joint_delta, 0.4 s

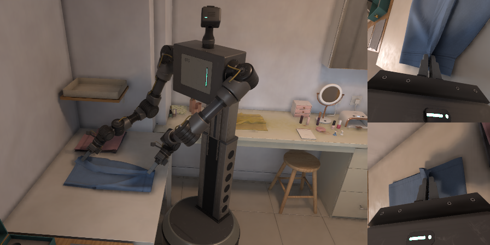R joints 10 17 -3 71 2 -39 59, 601 -437 53, 67 -23 -71, -64 -65 -40, 4. L joints 46 -15 -127 72 -39 -87 106, 387 -80 51, 80 -3 -60, -52 -53 -67, 5. Torso joints 905. Base. Camera 1200 1000 1062, -63 -63 -46, -72 69 3

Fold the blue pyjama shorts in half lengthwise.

R500500499500505500499540 L498501502502499497499529 B500500500
